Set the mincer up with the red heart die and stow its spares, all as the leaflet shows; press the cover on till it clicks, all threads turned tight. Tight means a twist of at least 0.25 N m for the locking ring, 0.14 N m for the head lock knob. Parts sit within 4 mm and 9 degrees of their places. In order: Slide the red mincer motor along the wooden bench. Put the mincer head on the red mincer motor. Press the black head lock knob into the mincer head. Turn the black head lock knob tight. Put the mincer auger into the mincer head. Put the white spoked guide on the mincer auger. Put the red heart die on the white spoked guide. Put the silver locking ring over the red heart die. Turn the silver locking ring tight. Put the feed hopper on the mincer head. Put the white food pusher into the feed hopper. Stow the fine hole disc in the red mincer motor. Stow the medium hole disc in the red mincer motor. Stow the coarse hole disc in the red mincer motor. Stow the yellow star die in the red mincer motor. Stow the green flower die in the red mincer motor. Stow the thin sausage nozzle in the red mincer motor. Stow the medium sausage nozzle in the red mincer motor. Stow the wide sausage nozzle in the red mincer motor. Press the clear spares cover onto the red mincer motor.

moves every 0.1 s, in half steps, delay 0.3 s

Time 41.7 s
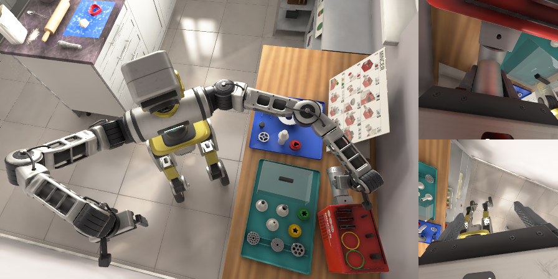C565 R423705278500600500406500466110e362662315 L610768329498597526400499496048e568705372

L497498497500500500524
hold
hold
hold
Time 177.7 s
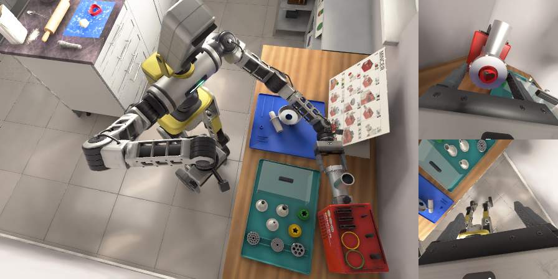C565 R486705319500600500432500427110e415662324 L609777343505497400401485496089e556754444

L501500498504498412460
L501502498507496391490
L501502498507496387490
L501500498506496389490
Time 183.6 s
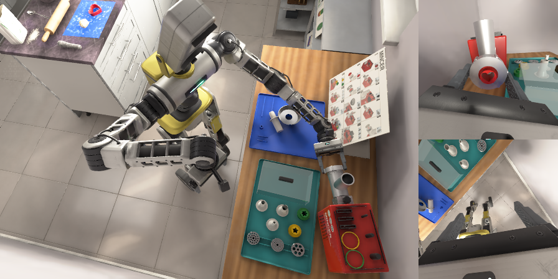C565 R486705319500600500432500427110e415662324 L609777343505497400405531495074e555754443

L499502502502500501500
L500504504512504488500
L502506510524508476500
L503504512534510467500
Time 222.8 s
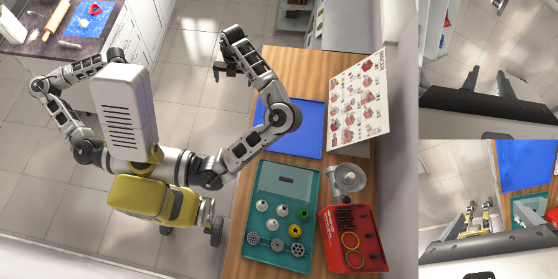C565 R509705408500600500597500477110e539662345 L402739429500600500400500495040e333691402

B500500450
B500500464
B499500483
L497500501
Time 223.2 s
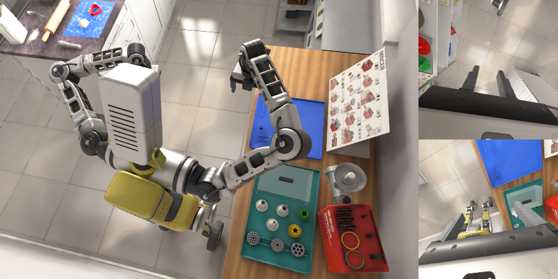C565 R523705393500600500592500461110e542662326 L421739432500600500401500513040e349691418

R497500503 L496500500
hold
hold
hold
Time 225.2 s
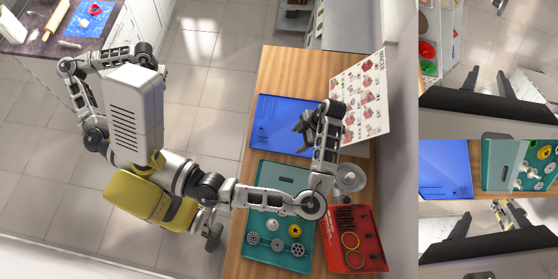C565 R562731359469595498502499400079e557695293 L426739432500600500401500517040e355691422

R508564414475560491495e473568438
R500564412474556489500e465550436
R495562408473552486496e458536433
R488560409477548483500e450520430
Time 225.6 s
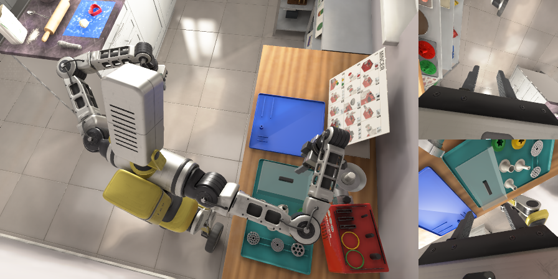C565 R567747339471596496451482415063e554711280 L426739432500600500401500517040e355691422

R483560409478546481500e446502430
R477558409478542481500e442486433
R474556412478538481500e441474436
R471556413479534479500e440462443
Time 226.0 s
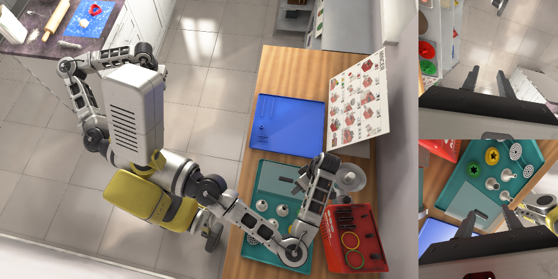C565 R566759322478597490424476440059e545720265 L426739432500600500401500517040e355691422

R467556411480530480500e438464448
R465554412483526479500e434476455
R464554414483524479500e433488459 Le500500500
R462554417484520482500e439488466
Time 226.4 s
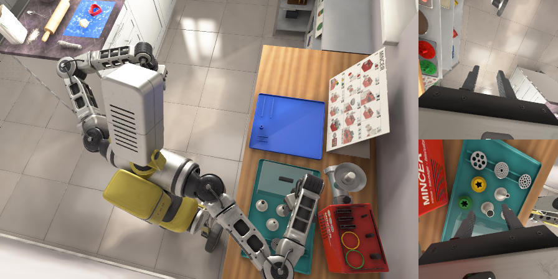C565 R559773299489597477405483472059e532715251 L426739432500600500401500517040e355691422

R464552425486516483500e446488474
R473544442490512487500e463482484
R481532463494508493500e487472494
R491520481497504497500e503480503
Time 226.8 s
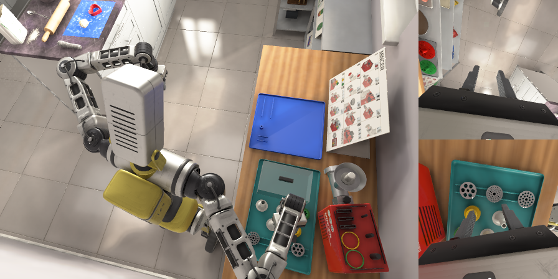C565 R552785281498594466401495490059e518710242 L426739432500600500401500517040e355691422

Re502490501
R501500498
hold
R500500500
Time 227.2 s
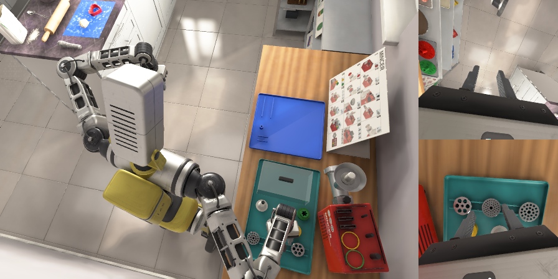C565 R548791274502593463400500495059e513706240 L426739432500600500401500517040e355691422

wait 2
R495518498e509494504
R490534493e521488512
R493538490498500499500
R500532491
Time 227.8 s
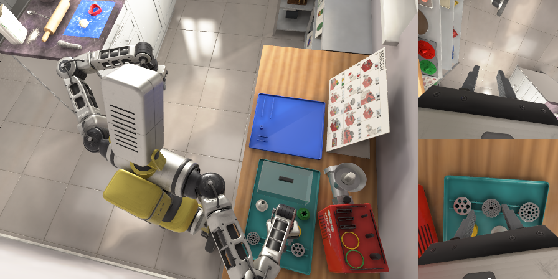C565 R548791274502593463400500495059e513706240 L426739432500600500401500517040e355691422

R501524494
R500518496
hold
R501502498
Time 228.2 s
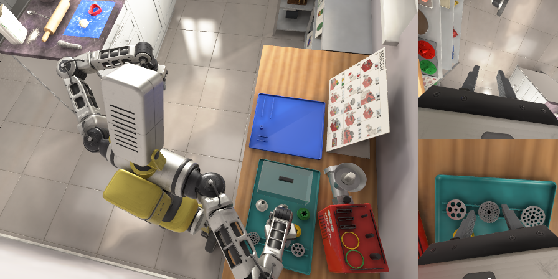C565 R547798272502593462400500495059e517705242 L426739432500600500401500517040e355691422

hold
R500500500500500500460
R500500500500500500460
R500500500500500500460
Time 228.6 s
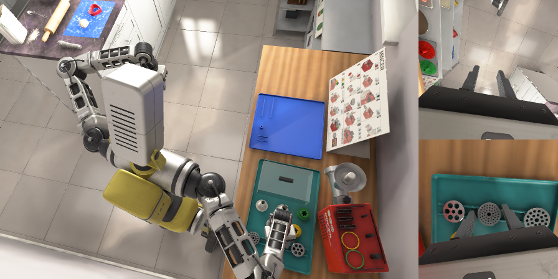C565 R547800271502593462400501495059e518705242 L426739432500600500401500517040e355691422

R500500500500500500490
R500500500500500500490
R500500500500500500490
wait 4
R500474500
R505446502501500503500e477482492
R520426504502504505500e477482492
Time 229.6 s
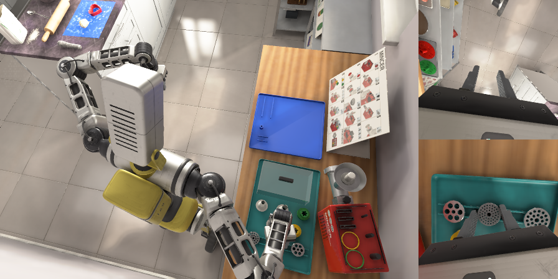C565 R547800271502593462400500495050e518705242 L426739432500600500401500517040e355691422

R538416508505508509500e490484498
R553414515510510511500e500494500
R561418521517510512500e513502506
R566422523523510512500e519510506
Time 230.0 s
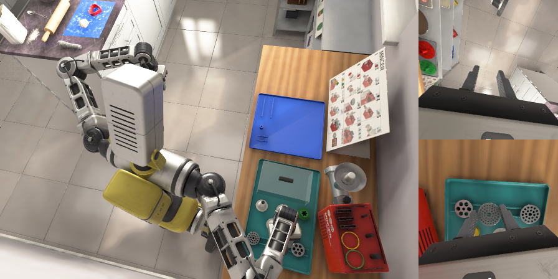C565 R550788272499593464400498497050e514702241 L426739432500600500401500517040e355691422

R570426525527510512500e525512509
R567434526531508509500e531516514
R564440529534506507500
R558448526536504503500
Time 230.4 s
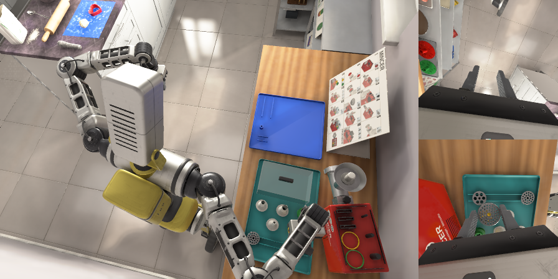C565 R561772276490596475401490503050e516702242 L426739432500600500401500517040e355691422

R555454524537504501500
R553460524538502499500
R551462523536502498500
R548466524537502497500
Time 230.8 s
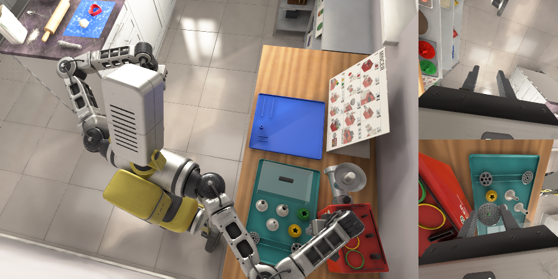C565 R577758282483598504402483504050e522705245 L426739432500600500401500517040e355691422

R546470525537500495500
R547474523536500492500
R545478522535500489500
R542484523535500489500e518528514
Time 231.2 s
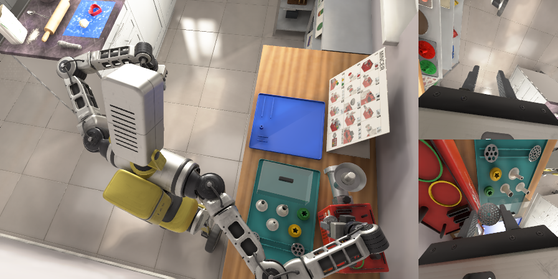C565 R588750287485594532401484501050e527708248 L426739432500600500401500517040e355691422

R540488524535500489500
R539498526534498489500
R537508525530498487500
R525522522522500490500
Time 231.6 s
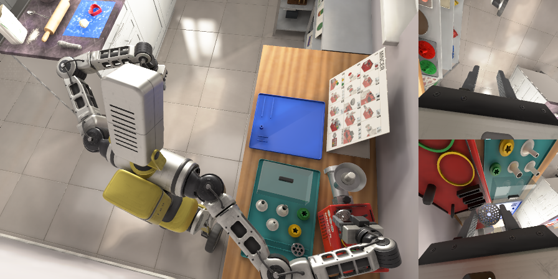C565 R597745292491582556400491497050e532713251 L426739432500600500401500517040e355691422

R512530516513500495500
R506522507
R503508503
hold
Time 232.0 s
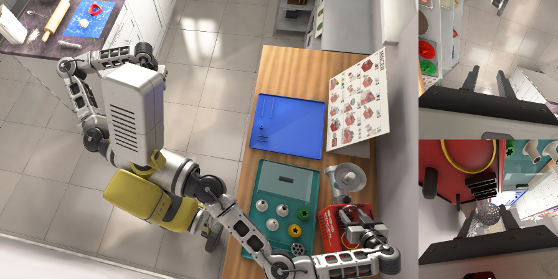C565 R604748297496571571400499495050e534717254 L426739432500600500401500517040e355691422

hold
hold
hold
hold
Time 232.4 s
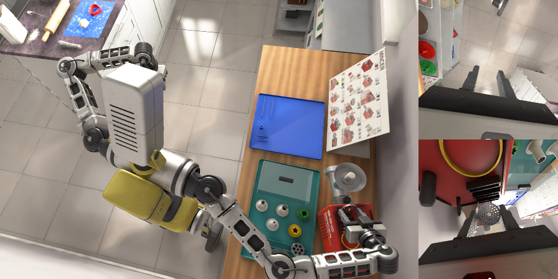C565 R604750298496570572400500495050e535719254 L426739432500600500401500517040e355691422

R496500498501502498500
R492500499501504498500
R493500501
R498504505
R499506506
R499506506
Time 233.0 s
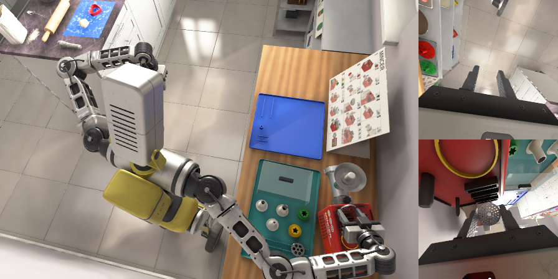C565 R603750298498570572400501497050e533719253 L426739432500600500401500517040e355691422

R500504504
R500504504
R500506504
R499506502
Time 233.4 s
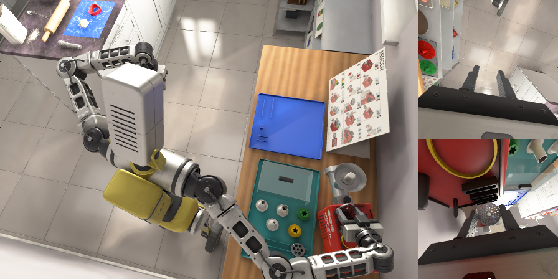C565 R603751299498570572400501497050e533719252 L426739432500600500401500517040e355691422

hold
hold
hold
R501500494
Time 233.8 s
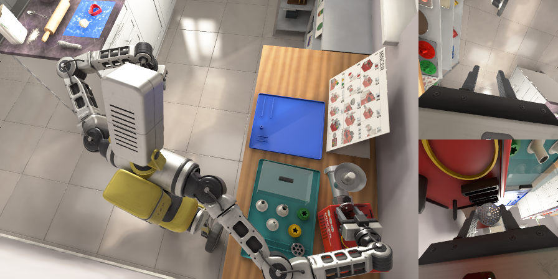C565 R603753300498570572400501496050e533720252 L426739432500600500401500517040e355691422

R501498487
R500500485
R500504489
R501508494
R500512496
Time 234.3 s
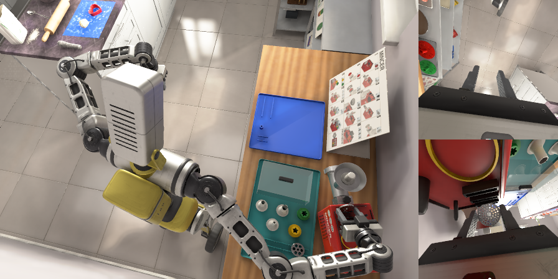C565 R603752299498569572400501496050e533720252 L426739432500600500401500517040e355691422

hold
R501504498
R499502502499500502460
hold
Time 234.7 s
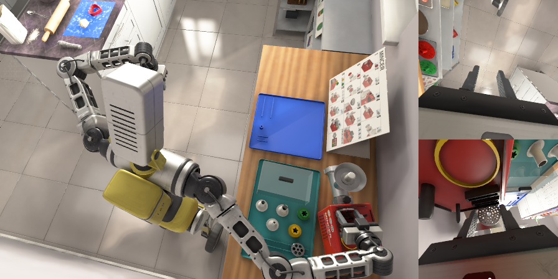C565 R603754297498569572400501496050e533720252 L426739432500600500401500517040e355691422

hold
hold
R500482489500500500515
R501464478500500500530
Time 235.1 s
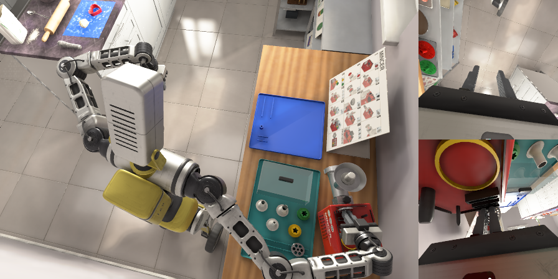C565 R603755297498570572400500497007e533720252 L426739432500600500401500517040e355691422

R501462478
R501468487
R500482496
R500492500
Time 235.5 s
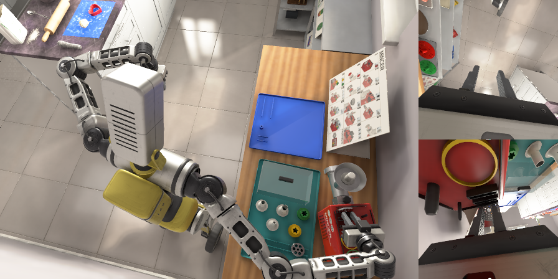C565 R603751295498570572400500497030e533719252 L426739432500600500401500517040e355691422

R500498500
hold
hold
hold
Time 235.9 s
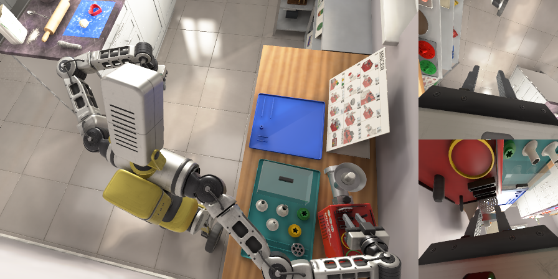C565 R603746293498570572400500497030e533717252 L426739432500600500401500517040e355691422

hold
R479492497490510507500
R455488493477520516508
R433502488466528522500
R421524486461534529508e443474461
R412542485458538531500e443470466
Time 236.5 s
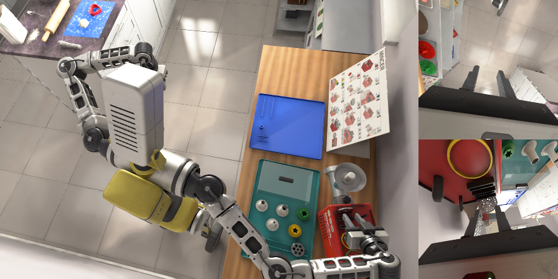C565 R602746293498571570400498499030e531716251 L426739432500600500401500517040e355691422

R409548483457538533505e448464475
R407552483457538533500e460462482
R406556484455538532506
R406556484456538531500
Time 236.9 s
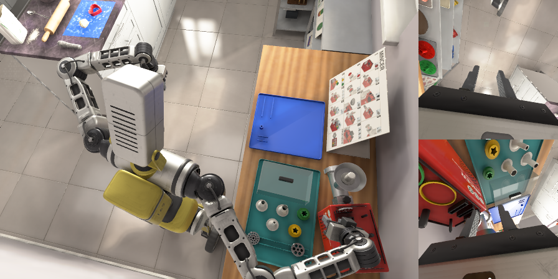C565 R585750290497588547405482527043e519711243 L426739432500600500401500517040e355691422

R404558484458538531504
R406558484458538531500
R406560484458538531500e515476511
R407560487458536530500
